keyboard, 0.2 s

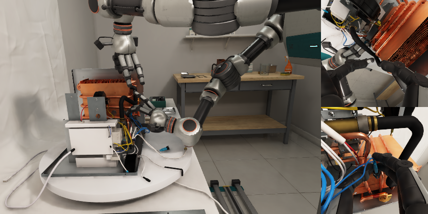R -120 236 792, -93 -19 32, 18 -98 -5, 2, tips 0 -9 144, 23 5 145, 0 11 147, -23 79 145. L -138 82 766, -11 96 27, -54 -29 79, 23, tips 0 21 129, 23 -103 129, 0 -20 131, -23 -102 129. Base. Camera 475, -1 26 97, 100 3 0

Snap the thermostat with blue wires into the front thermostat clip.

R> a9 f1 w1 x2
